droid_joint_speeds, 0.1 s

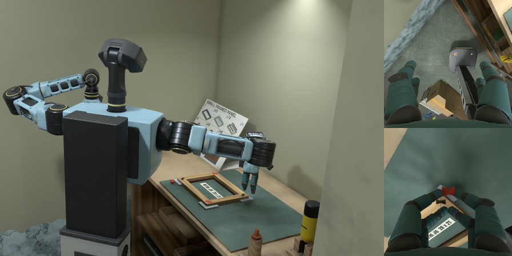R joints 54 79 -65 96 -98 80 18, 437 -444 75, -1 0 -100, -100 3 1, 19, tips 19 -17 131, 19 19 131, -19 7 128, -19 -7 128. L joints 94 72 -70 133 -72 106 -26, 333 240 280, 0 0 -100, 0 -100 0, 112, tips 19 66 131, 19 -66 131, -19 -66 131, -19 66 131. Torso joints 721. Base. Camera -1313 -617 886, 92 23 -30, 26 -96 6

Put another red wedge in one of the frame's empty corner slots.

[-0.03, -0.28, -0.02, -0.04, -0.17, 0.00, 0.22, 0.96, 0.000, 0.000, 0.000, 0.000, 0.000, 0.000, 0.000, 0.000, 0.000, 0.000, 0.000, 0.000, 0.00, 0.00, 0.00, 0.00, 0.00, 0.00, 0.01, 0.00, 0.000, 0.000, 0.000, 0.000, 0.000, 0.000, 0.000, 0.000, 0.000, 0.000, 0.000, 0.000, 0.000, 0.000, 0.000, 0.00]
